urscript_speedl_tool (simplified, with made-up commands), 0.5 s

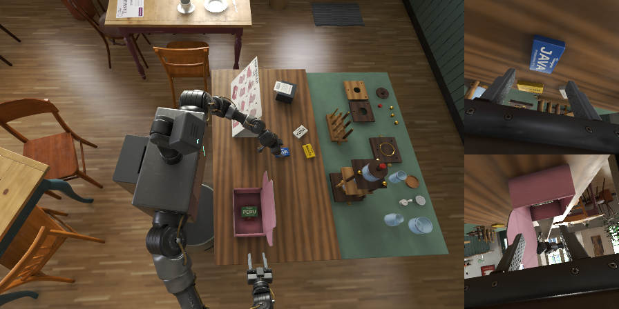R 171 1294 10, -4 50 87, -100 0 -5, 56. L 350 1388 613, 55 83 8, -15 0 99, 82. Base. Camera 2249, 4 92 38, 100 -4 0

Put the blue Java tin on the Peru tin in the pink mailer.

right: speedl(in_tool([0.000, 0.000, 0.000, 0.00, 0.00, 0.00]), a=5)
right: rq_move(125)
left: speedl(in_tool([0.042, 0.004, 0.120, -0.01, 0.00, 0.00]), a=5)
left: rq_move(151)
set_base([0.000, 0.000, 0.000])
